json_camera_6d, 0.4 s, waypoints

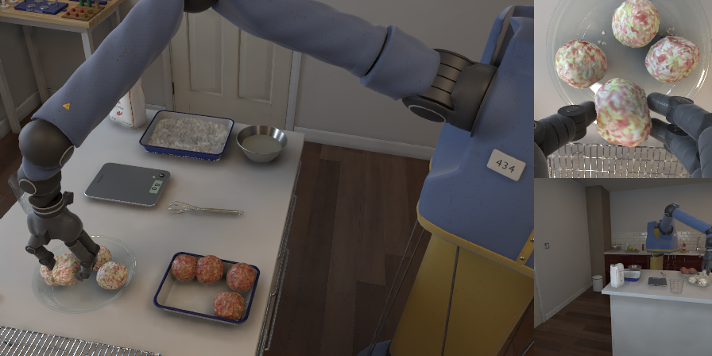R -450 198 1104, -6 77 64, 99 14 -8, 50, tips 0 -37 176, 15 34 178, -15 36 178. Base. Camera 1890, 6 -78 -62
{"arm": {"position": [-0.450, 0.198, 1.104], "rotation": [0.153, -0.622, 0.768, 0.986, 0.143, -0.081], "gripper": 0.050, "thumb": [0.000, -0.037, 0.176], "index": [0.015, 0.034, 0.178], "middle": [-0.015, 0.036, 0.178]}, "base": [0.000, 0.000, 0.000]}

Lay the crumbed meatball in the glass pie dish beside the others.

{"arm": {"position": [-0.453, 0.200, 1.099], "rotation": [0.151, -0.606, 0.781, 0.986, 0.147, -0.077], "gripper": 0.035, "thumb": [0.000, -0.034, 0.176], "index": [0.015, 0.031, 0.177], "middle": [-0.015, 0.032, 0.178]}, "base": [0.000, 0.000, 0.000]}
